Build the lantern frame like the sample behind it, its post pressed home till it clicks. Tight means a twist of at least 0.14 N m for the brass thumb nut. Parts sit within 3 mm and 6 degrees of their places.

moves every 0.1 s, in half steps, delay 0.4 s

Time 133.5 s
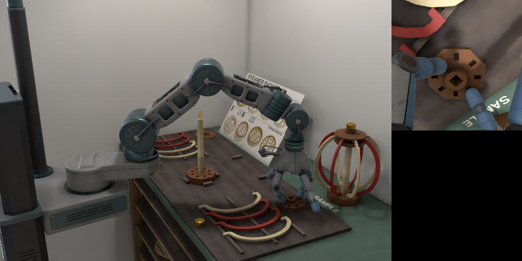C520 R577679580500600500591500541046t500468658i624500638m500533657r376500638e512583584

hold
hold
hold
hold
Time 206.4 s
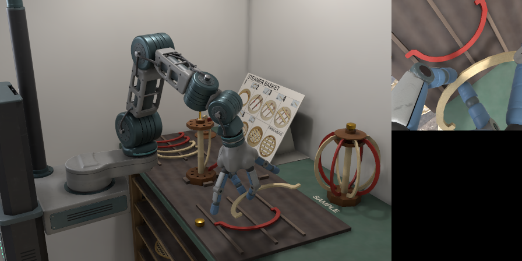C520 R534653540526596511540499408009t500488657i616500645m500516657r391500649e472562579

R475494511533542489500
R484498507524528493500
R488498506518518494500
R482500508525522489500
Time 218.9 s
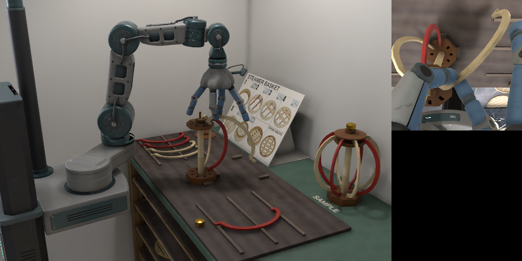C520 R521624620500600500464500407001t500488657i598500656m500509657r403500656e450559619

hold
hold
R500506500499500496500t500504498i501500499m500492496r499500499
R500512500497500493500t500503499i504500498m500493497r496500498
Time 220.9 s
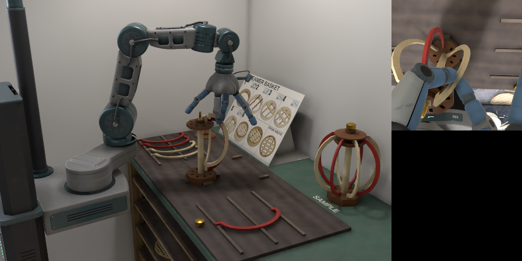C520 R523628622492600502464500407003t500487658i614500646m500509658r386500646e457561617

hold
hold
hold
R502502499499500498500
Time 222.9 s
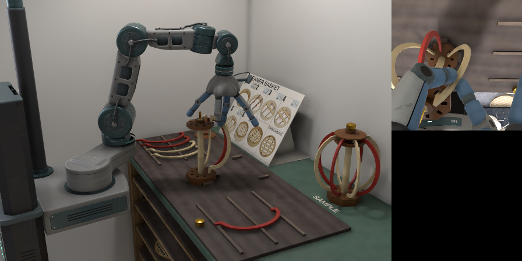C520 R524630621496600502463500407003t500487658i615500645m500509658r385500646e455561618

R500506500
R500508500
R500506500
hold
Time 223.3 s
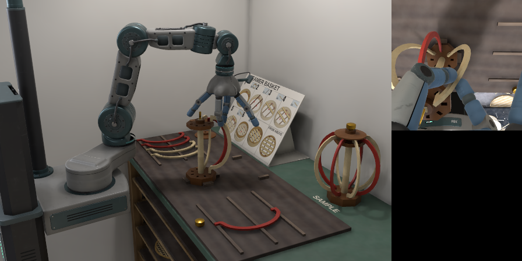C520 R525630622496600502463500407003t500487658i615500645m500509658r385500646e456561618

hold
R496500499
R492500500
R492498500
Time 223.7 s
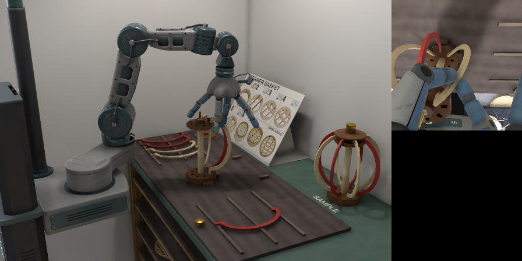C520 R525631622496600502463500407003t500487658i615500645m500509658r385500646e456561619

R492498500
hold
Rt500503498i501500500m500497498r499500499
hold
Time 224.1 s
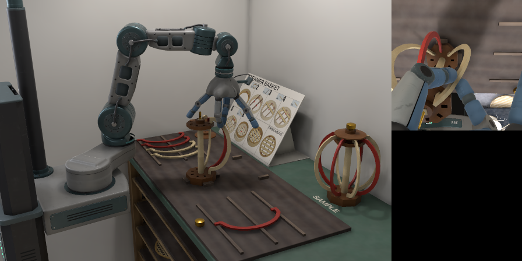C520 R524631622496600502463500407003t500487658i615500645m500509658r385500646e455561619

hold
R500504500
R500508500
R500508500
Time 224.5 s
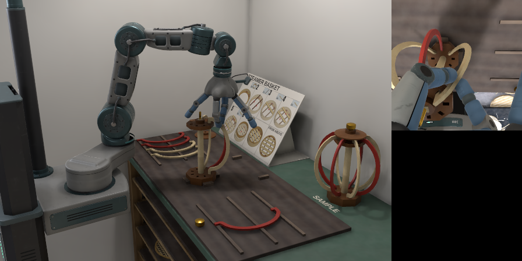C520 R523631622496600502463500407002t500488657i616500645m500509658r385500645e454560619

hold
hold
hold
R500504500
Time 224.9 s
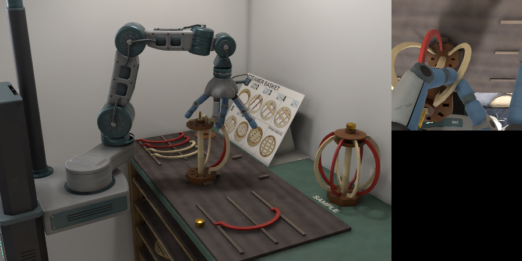C520 R523632622496600502463500407002t500488657i616500645m500510658r384500645e454560619

R500508500t500502499m500497499
Rt500501500m500499500
R500502500t500499500m500501500
Rt500497500m500503500
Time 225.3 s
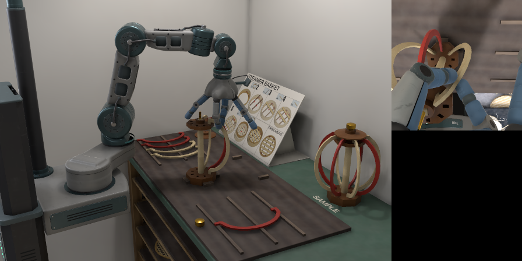C520 R523632622496600502463500407002t500488657i616500645m500510658r384500645e454560619

Rt500495500m500505500
Rt500489500i504500497m500512500r496500497
Rt500493500i506500495r494500496
Ri506500495r494500496
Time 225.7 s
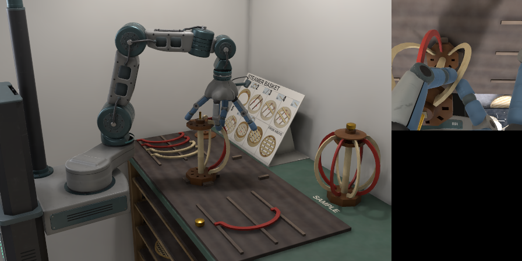C520 R523633622496600502463500407005t500487657i616500645m500511658r384500645e454560619

Ri504500496r495500496
Ri503500497
R500498500
R500488500500500498500r499500499
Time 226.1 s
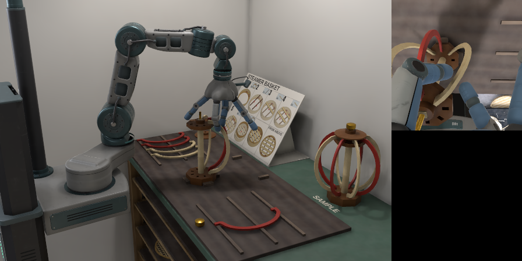C520 R523633622496600502463500407022t500478657i619500643m500520658r381500642e454560619

R500474500499500496500
R498454500500500492500
R498442500500498490500
R499448494500492490500
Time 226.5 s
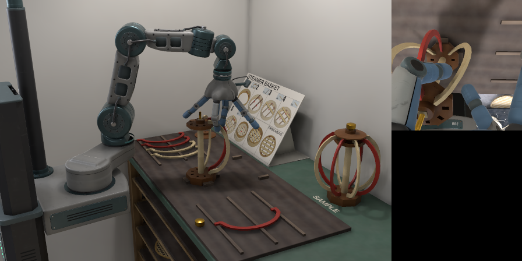C520 R523632622496600502463500407026t500478657i624500639m500523658r377500639e454560619

R503466486500484490500
R510490474500470492500
R515510460497452495500
R522528448495434497500
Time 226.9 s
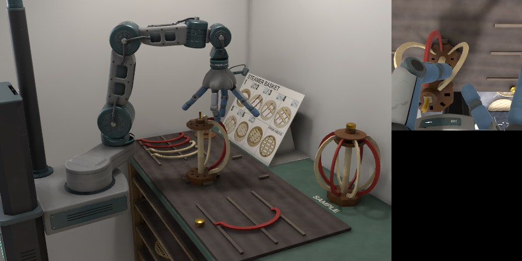C520 R523622622503600502466503406026t500478657i624500638m500523658r376500639e449559619

R527538438493422494500
R529544431491416494500
R529544429489412493500
R531544429489410495500
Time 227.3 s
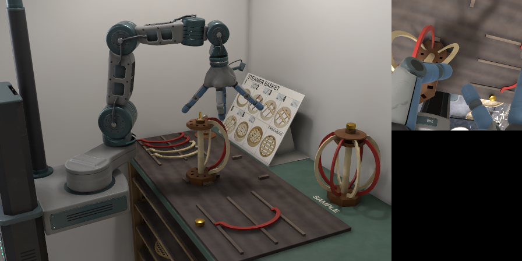C520 R526623614507600502499502400026t500478657i624500638m500523658r376500639e449559617

R529546429489412495500
R529546429487412495500e535508482
R529544429487412495500
R529544431486410497500
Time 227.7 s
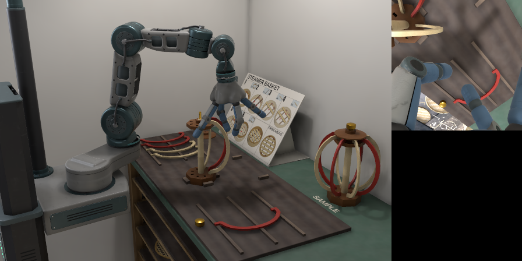C520 R531631601510599501552495415026t500478657i624500638m500523658r376500639e453559614

R531544429484412496500
R529544429484412496500
R526544432484412496500
R529546431484412496500
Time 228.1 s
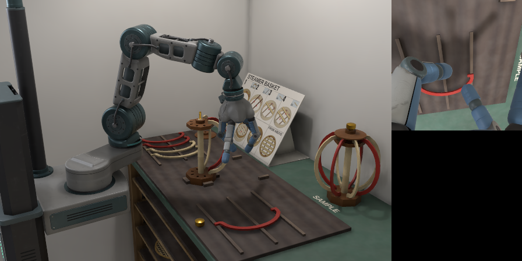C520 R538642583513599500595487473026t500478657i624500638m500523658r376500639e464561607

R531546429482412496500
R529544431482412496500
R528542435482412498500
R526538440483412502500
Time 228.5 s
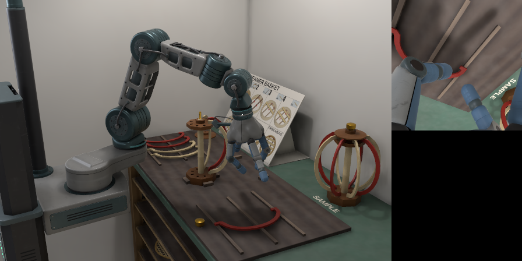C520 R544652568516599498591486538026t500478657i624500638m500523658r376500639e473564598

R522534450485412505500e537528464
R517528461486412509500
R512524474489412512500
R509518486492414517500
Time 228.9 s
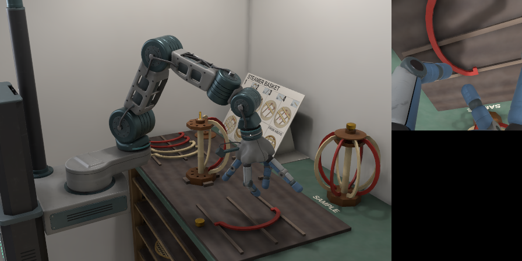C520 R550660555518598497556492583026t500478657i624500638m500523658r376500639e479566591

R505514495495420519500
R502510500498434516500
R502512500499452512500
R500516500501474506500
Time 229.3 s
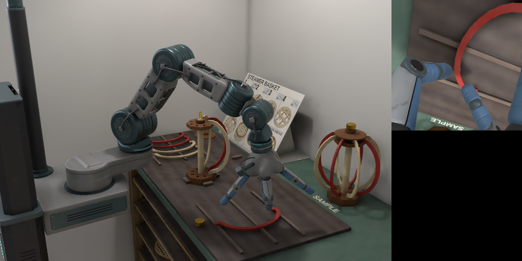C520 R553667547510600499486502599026t500478657i624500638m500523658r376500639e490573582

R500518500500490502500
R498514500
R500504500
hold
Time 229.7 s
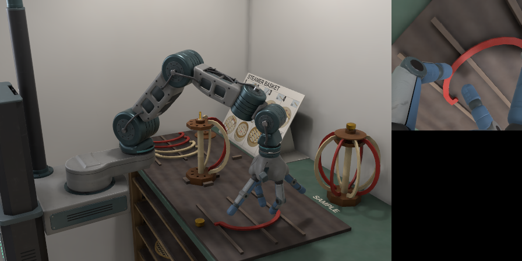C520 R553669547500600501451500587026t500478657i624500638m500523658r376500639e495576579

hold
R499512498
R497528497500502500500
R495540495
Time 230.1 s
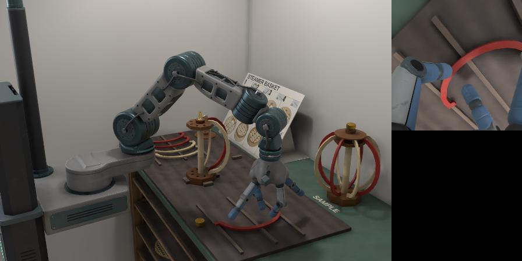C520 R553671547500600500450500587026t500478657i624500638m500523658r376500639e496576579

R497542497
R499538498
R498530500
R500516500
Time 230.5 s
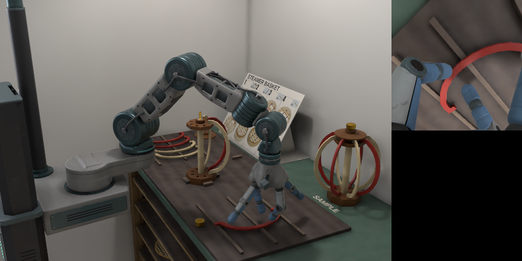C520 R553675547500600500451500587026t500478657i624500638m500523658r376500639e496577579

R500504500
hold
Rt500505500m500494499
hold
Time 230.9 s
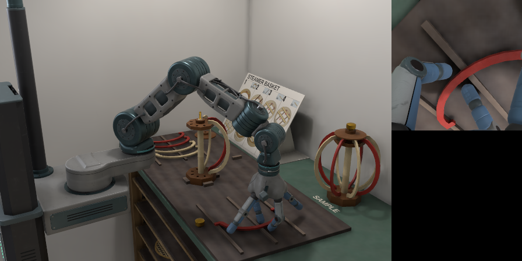C520 R552682546500600500451500587026t500478657i624500638m500523658r376500639e498580577

Rt500505500m500494500
Rt500505500m500495500
Rt500505500m500495500
Rt500505500m500495500
Rt500501499m500498499
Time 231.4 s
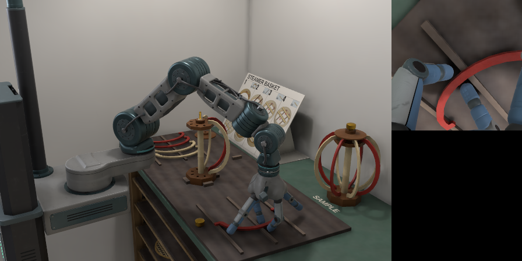C520 R552682546500600500451500587017t500482657i624500638m500518657r376500639e498580577

Rt500503498i498500502m500494497r502500502
Ri496500504m500494496r504500504
Rt500505498i494500505m500493497r505500505
Ri495500504r505500504
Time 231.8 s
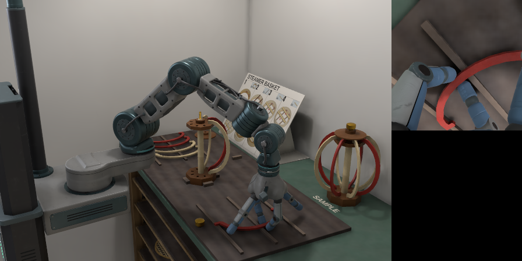C520 R552682546500600500451500587010t500486658i624500638m500515658r376500639e498580577

Ri496500503r504500503
Ri495500504r503500502
R500498500i494500504r505500504
R500488500i495500504r506500504
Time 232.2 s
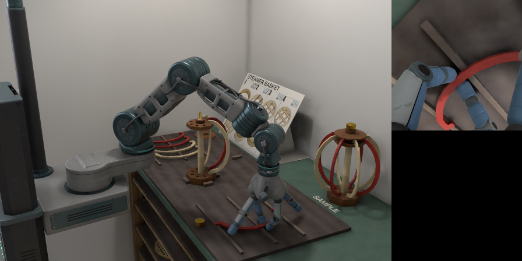C520 R552682546500600500451500587009t500486657i618500643m500514658r381500643e498580577

R500472500
R500450500500502500500i497500502r502500501
R500436500500506500500i500500499r502500501
R496436499500518498500
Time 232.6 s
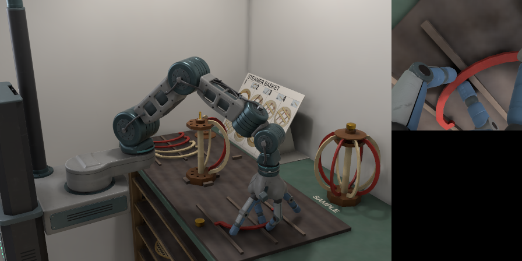C520 R552682546500600500451500587009t500486657i613500647m500515658r385500646e498580577

R492446500500536498500i499500501
R486460499502560499500
R484472500505582497500
R480480499505596495500i500500499
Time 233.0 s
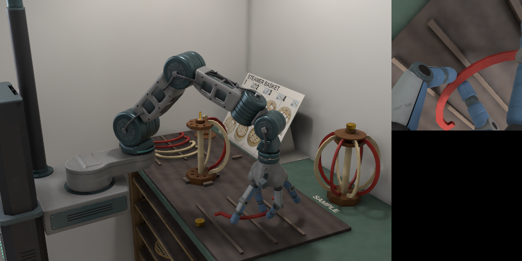C520 R552671546500600500454500589009t500486657i611500649m500515658r390500649e495576578

R480484499505600495500i502500498e473492512
R480486499507600497500i501500499
R480488499509600498500i499500501
R478488497511602498500
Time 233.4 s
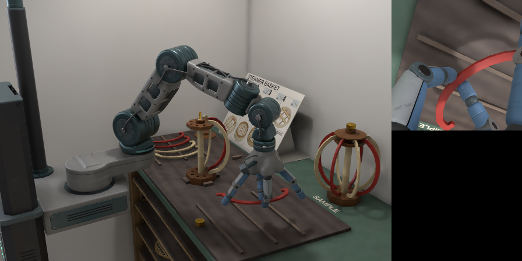C520 R548663546504600501511498599009t500486657i610500650m500515658r391500649e489571581

R478488499511602496500
R478488499511600498500
R480486499513600499500
R480488499515600499500
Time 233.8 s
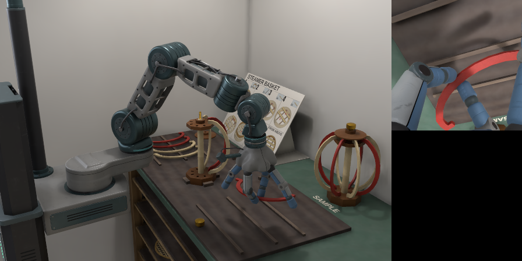C520 R545660546507600502569493572009t500486657i610500649m500515658r391500649e485570582

R478488499517600498500
R478486499519600496500
R476486498521600497500
R475488500524598495500
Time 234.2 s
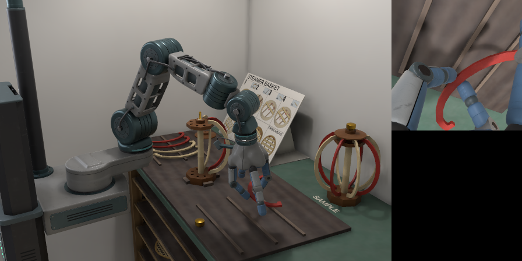C520 R540657546512599503599488505009t500486657i609500650m500515658r391500649e479567584

R473488500528596494500
R471488499532590493500
R471488499534584494500
R473490500537580492500
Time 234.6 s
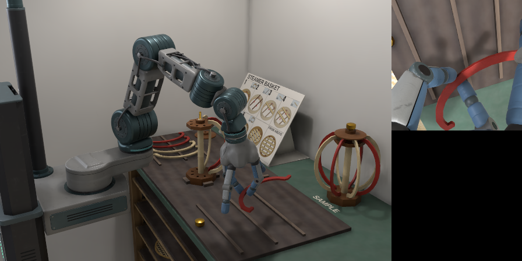C520 R535655546518598507576490435009t500486657i609500650m500515658r391500649e474565585

R473490502540574489500
R473492502538558488500
R477494501533542489500
R485498501525528491500
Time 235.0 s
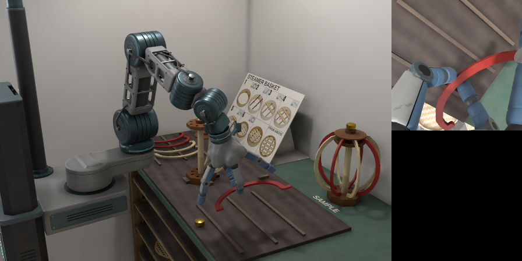C520 R530652547530594513520507402009t500486657i609500650m500515658r391500649e468562585

R490498500518520494500
R485500501525522489500
R475502500539532484500
R469508499550538479500
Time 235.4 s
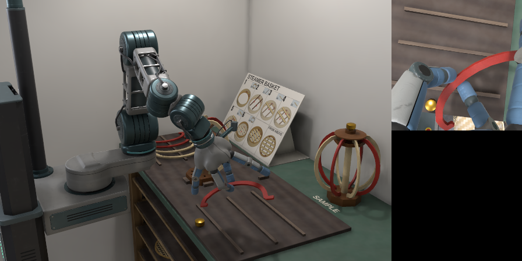C520 R525650547545587521482532407009t500487657i609500650m500515658r391500649e463561583

R467514499557536474500e472528409
R470522497556528472500e465542387
R472530496552520471500
R475540492547514466500
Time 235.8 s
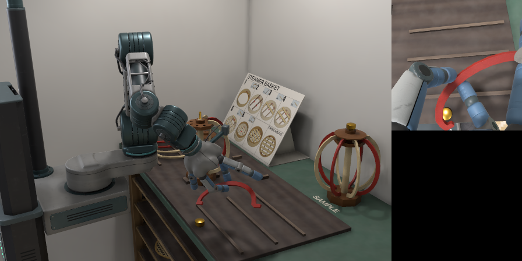C520 R522650548558576529469554422009t500487657i609500650m500515658r391500649e462561578

R476548490544508461500
R478554489542506461500e427630345
R481554492538504462500e428642360
R487542495528502469500e445622401
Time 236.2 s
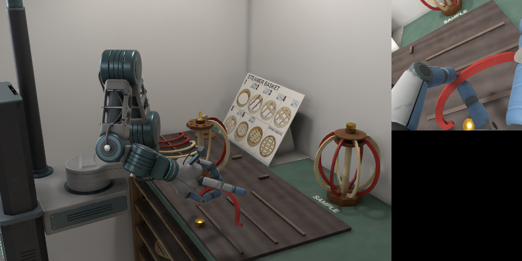C520 R516656547581542541475588460009t500487657i609500650m500515658r391500649e451574548

R490526498519500482500t500503499m500492496e469582441
R496514501510498492500
hold
hold
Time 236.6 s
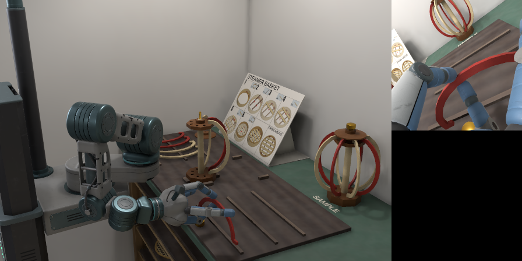C520 R512665545589509544498599483009t500487657i609500650m500515658r391500649e439595524

hold
R500506500499500498500
R498514500499500496500
R498514500499500496500
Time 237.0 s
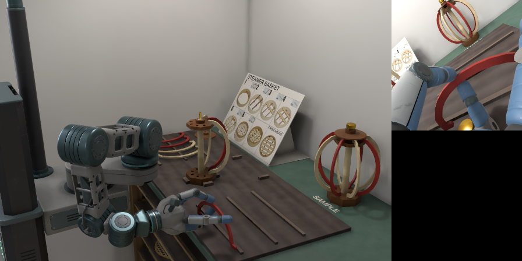C520 R511667545589501546505599489009t500486658i609500650m500514657r391500649e434607516

R500512500t500503499m500495498
Rt500501499m500498499
R500502500t500499500m500501500
Rt500497500m500503500
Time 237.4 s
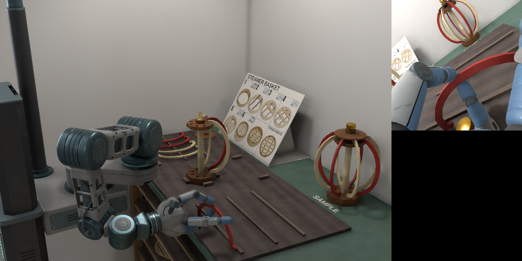C520 R511669545589499546507599489009t500486658i609500650m500514657r391500649e434609516

Rt500495500m500505500
Rt500485499i507500495m500515499r493500495
Rt500487500i511500492m500513500r490500493
Rt500492500i512500491r490500492
